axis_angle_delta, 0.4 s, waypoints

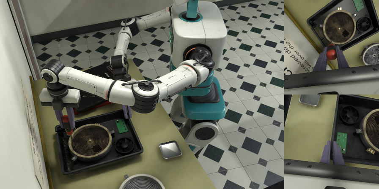R 337 187 56, -18 46 -87, 93 36 0, 8. L 549 398 222, 0 -1 -100, -100 4 0, 27. Base. Camera 248 1107 1035, 2 -74 -68, -100 -3 0

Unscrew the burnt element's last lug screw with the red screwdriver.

right position: -0.2 0.0 0.0; rotation: -0.38 0.42 0.83 0.9; gripper: 0.5
left position: -0.3 2.2 0.1; rotation: 0.01 0.00 -1.00 48.2; gripper: 0.0
base: 0.0 0.0 0.0
